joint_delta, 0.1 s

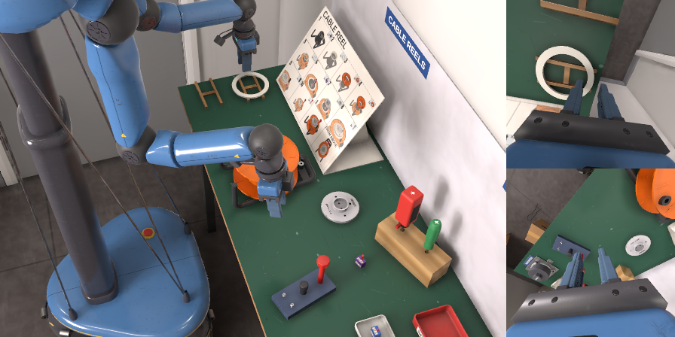R joints 33 -5 118 0 -105 0, 371 -401 216, 12 -8 -99, 54 84 0, 30. L joints 9 13 69 0 -82 -7, 501 282 58, 0 0 -100, -3 100 0, 30. Torso joints 845. Base. Camera 20 -1293 1496, 20 61 -77, 95 -31 0

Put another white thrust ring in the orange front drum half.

L500501488500511508500 B500500500
